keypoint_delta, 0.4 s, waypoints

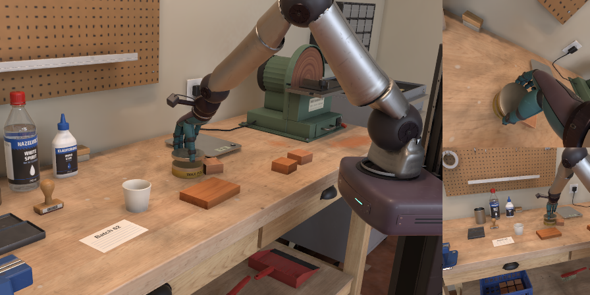R -81 423 1266, -5 100 -1, -47 -2 88, 88, tips 15 -6 125, 21 96 126, 4 99 125, -13 96 122, -28 94 108. Camera 490, 2 30 95, 100 -5 0

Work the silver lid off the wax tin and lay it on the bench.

R482479492492500511506501485t499512502i500493501m500497500r500497500l500500500
